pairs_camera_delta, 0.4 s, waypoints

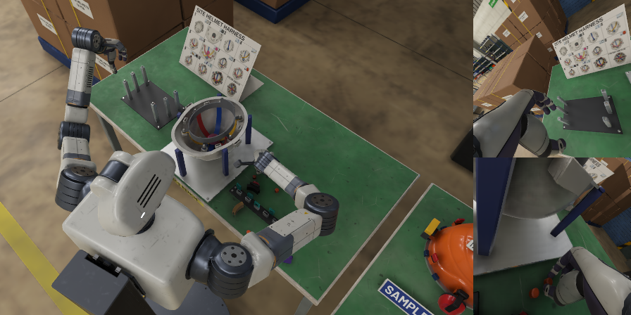R 89 46 1580, 0 57 82, -2 -82 57, 3, tips 15 34 124, 16 59 126, 7 44 68, -10 40 60, -21 40 54. L -446 -354 1475, 0 56 83, -23 81 -55, 55, tips 15 -12 125, 24 -82 126, 6 -82 125, -10 -40 66, -22 -39 59. Base. Camera 2113, 0 -56 -83

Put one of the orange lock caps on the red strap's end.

R: position x=-5 y=-53 z=-72 rotation rx=+0.1 ry=+7.1 rz=+10.6 grip=-3 thumb thumb_x=+1 thumb_y=+9 thumb_z=-2 index index_x=+1 index_y=-8 index_z=-2 middle middle_x=+0 middle_y=+0 middle_z=-3 ring ring_x=+0 ring_y=+1 ring_z=-1 little little_x=+0 little_y=+0 little_z=-1 | L: position x=+0 y=+0 z=+0 grip=+1 thumb thumb_x=+0 thumb_y=+0 thumb_z=+0 index index_x=+0 index_y=+0 index_z=+0 middle middle_x=+0 middle_y=+0 middle_z=+0 ring ring_x=+0 ring_y=+0 ring_z=+0 little little_x=+0 little_y=+0 little_z=+0 | base forward=+0 left=+0 turn_left=+0.0
